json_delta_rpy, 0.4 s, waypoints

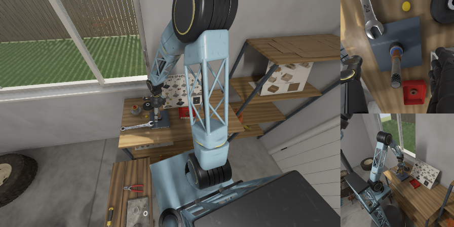R 577 82 131, 0 1 -100, 90 -44 0, 152, tips 0 -91 176, 30 91 178, 0 90 178, -30 91 178. Camera 10 179 854, 57 -20 -80, -33 -94 0

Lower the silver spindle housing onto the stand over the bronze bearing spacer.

{"arm": {"position": {"x": 22.3, "y": 24.8, "z": -1.2}, "grip": 0.90, "thumb": {"thumb_x": 0.0, "thumb_y": 11.3, "thumb_z": -0.1}, "index": {"index_x": 0.0, "index_y": -12.2, "index_z": 0.3}, "middle": {"middle_x": 0.0, "middle_y": -12.7, "middle_z": 0.4}, "ring": {"ring_x": 0.0, "ring_y": -12.4, "ring_z": 0.3}}}
